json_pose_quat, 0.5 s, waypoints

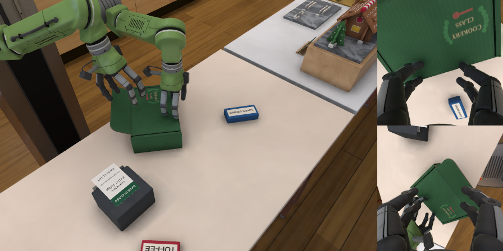R 425 -9 1000, 28 4 -96, -96 -1 -28, 85, tips 19 -51 146, 18 50 147, -18 51 147, -18 -51 147. L 518 107 910, 0 -1 -100, -31 95 -1, 67, tips 19 44 146, 18 -39 146, -18 -45 146, -18 44 146. Base. Camera 920 -456 1570, -35 57 -74, 85 52 -1
{"right": {"position": [0.425, -0.009, 1.000], "rotation": [0.116, -0.706, 0.693, -0.086], "gripper": 0.085, "thumb": [0.019, -0.051, 0.146], "index": [0.018, 0.050, 0.147], "middle": [-0.018, 0.051, 0.147], "ring": [-0.018, -0.051, 0.147]}, "left": {"position": [0.518, 0.107, 0.910], "rotation": [0.001, -0.159, 0.987, -0.004], "gripper": 0.067, "thumb": [0.019, 0.044, 0.146], "index": [0.018, -0.039, 0.146], "middle": [-0.018, -0.045, 0.146], "ring": [-0.018, 0.044, 0.146]}, "base": [0.000, 0.000, 0.000]}

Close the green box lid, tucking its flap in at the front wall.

{"right": {"position": [0.451, -0.008, 0.969], "rotation": [0.115, -0.734, 0.661, -0.106], "middle": [-0.018, 0.051, 0.146]}, "left": {"position": [0.544, 0.084, 0.905], "rotation": [0.002, -0.058, 0.998, 0.000], "gripper": 0.078, "thumb": [0.019, 0.043, 0.146], "index": [0.018, -0.050, 0.147], "middle": [-0.018, -0.047, 0.147], "ring": [-0.018, 0.044, 0.147]}}
